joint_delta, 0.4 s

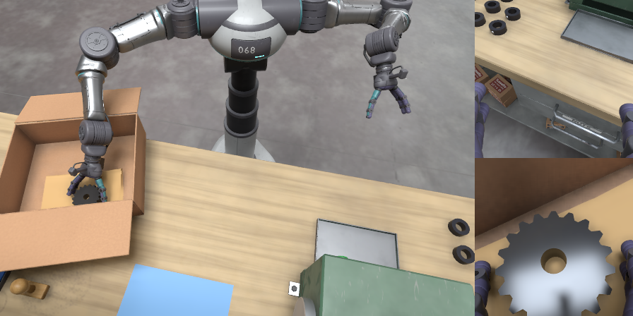R joints 95 68 61 74 59 29 -35, 454 -457 19, 68 -27 -68, -37 -93 0, 83, tips 0 -49 96, 8 49 97, -8 50 97. L joints 111 94 83 132 58 62 -40, 354 319 171, 81 7 -58, 8 -100 0, 83, tips 0 51 96, 8 -49 96, -8 -49 97. Torso joints 342. Camera 794 -112 743, -51 6 -86, 9 100 2

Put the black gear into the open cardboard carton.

R527509501512520522474500t500500500i500500500m500500500 Li500500500m500500500
